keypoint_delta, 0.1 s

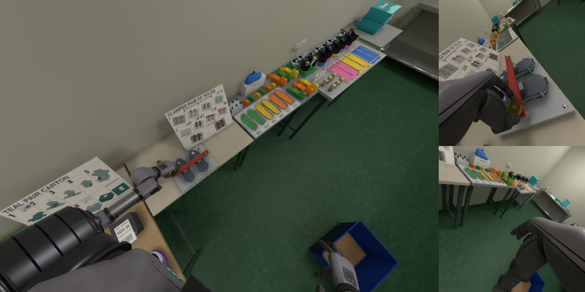R 389 698 -144, 0 100 0, 53 0 85, 96, tips 15 -12 123, 26 105 124, 5 106 125, -16 106 122, -40 102 103. L -275 857 236, -1 100 0, -66 0 -75, 11, tips 13 -28 123, 22 -65 124, 5 -44 63, -12 -42 56, -28 -40 51. Base. Head 32 64. Camera 949, 0 90 44, 100 0 0

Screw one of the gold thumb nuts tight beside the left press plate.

R499500501t500500500 L499499504506500510496500488t508460479i497537479m500500500r500500500l500500500
